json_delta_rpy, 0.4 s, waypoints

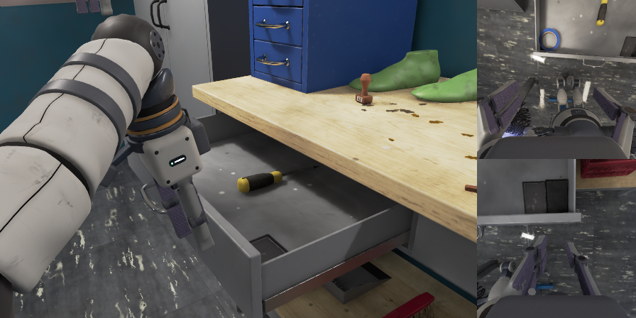R 328 -338 872, 21 -2 -98, -11 -99 0, 35. L 383 135 1111, 0 0 -100, 0 -100 0, 120. Camera 154 -715 1152, 50 76 -41, 83 -56 -5

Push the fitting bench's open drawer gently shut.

{"right": {"position": {"x": 6.6, "y": -4.0, "z": -59.2}, "rotation": {"roll": -0.1, "pitch": 0.5, "yaw": -0.2}}, "left": {"position": {"x": 0.5, "y": 0.0, "z": -0.5}}}
